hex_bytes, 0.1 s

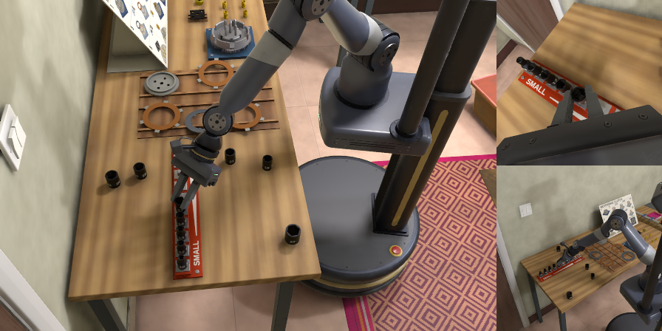R -154 987 667, -43 74 -52, -77 -1 63, 22. Base. Camera 1045, 1 79 62, 100 -1 0

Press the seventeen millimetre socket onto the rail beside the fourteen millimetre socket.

7C47FC8308087D37F9FFF800800800
